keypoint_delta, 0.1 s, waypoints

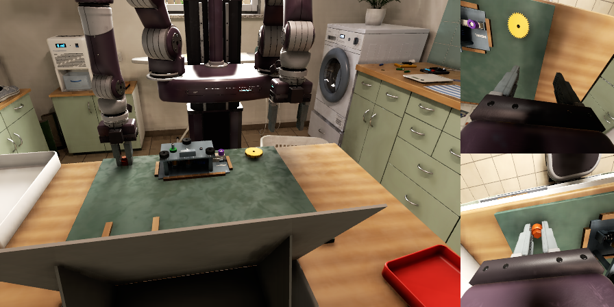R -312 419 695, 0 100 1, 98 0 18, 21. L 154 297 682, -2 100 0, 99 2 16, 70. Base. Camera 444, 0 49 87, 100 -1 0

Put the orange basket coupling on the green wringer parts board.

R499502499484500495520500501 L500500500 B501500500
